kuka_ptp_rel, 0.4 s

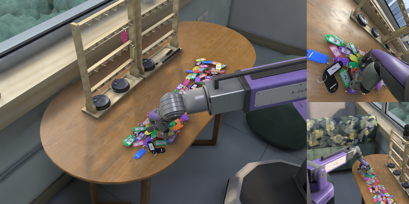R joints 2 81 81 -31 -77 68, 623 -101 13, -19 5 -98, 38 -91 -12, 10, tips 18 27 104, 18 68 105, 6 36 87, -8 31 78, -18 32 71. Torso joints 554. Camera 766 621 837, -12 -73 -67, -99 16 0

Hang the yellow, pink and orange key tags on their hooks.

PTP_REL {A1 0.04, A2 -0.41, A3 -0.6, A4 -0.05, A5 0.37, A6 0.18}
GRIP(10.4)
